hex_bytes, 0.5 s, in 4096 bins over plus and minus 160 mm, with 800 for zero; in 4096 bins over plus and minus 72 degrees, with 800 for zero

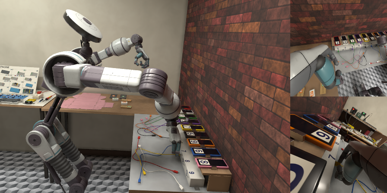R 225 687 1155, 7 99 -15, -7 -14 -99, 2, tips 23 42 133, 27 73 136, 9 56 78. L -28 288 1849, -33 81 -49, -90 -42 -8, 9, tips 24 -37 133, 26 -80 135, 9 -54 93. Base. Camera 707, 2 28 96, 100 -6 0

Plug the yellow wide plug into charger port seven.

8367FD7FC800800800FFF800800800800800800800800800800800800800800800EC8800800800800800800800800800800800800
